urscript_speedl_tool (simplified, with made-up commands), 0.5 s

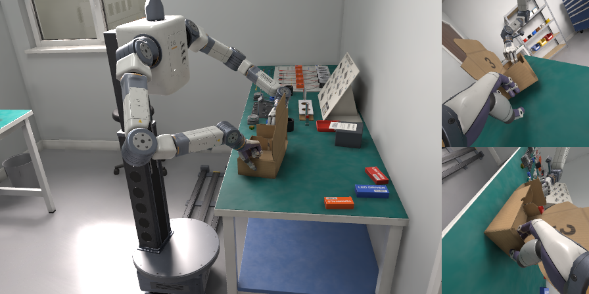R 92 721 1277, 41 90 -14, 32 0 95, 10, tips 14 36 122, 24 61 123, 5 60 123, -10 43 56, -22 42 51. L 198 727 1590, -15 88 -45, 28 47 84, 33, tips 15 -22 124, 24 -72 126, 6 -69 124, -10 -40 66, -21 -39 60. Base. Camera 764, -2 44 90, 100 6 0

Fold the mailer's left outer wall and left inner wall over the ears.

right: speedl(in_tool([0.000, 0.000, 0.000, 0.00, 0.00, 0.00]), a=5)
right: rq_move(255)
right: set_thumb([0.000, 0.000, 0.000])
right: set_index([0.000, 0.000, 0.000])
right: set_middle([0.000, 0.000, 0.000])
right: set_ring([0.000, 0.000, 0.000])
right: set_little([0.000, 0.000, 0.000])
left: speedl(in_tool([0.000, -0.083, -0.011, 0.47, 0.00, 0.00]), a=5)
left: rq_move(162)
left: set_thumb([0.000, 0.000, 0.000])
left: set_index([0.000, 0.000, 0.000])
left: set_middle([0.001, -0.004, 0.001])
left: set_ring([0.000, 0.000, 0.000])
left: set_little([0.000, 0.000, 0.000])
set_base([0.000, 0.000, 0.000])
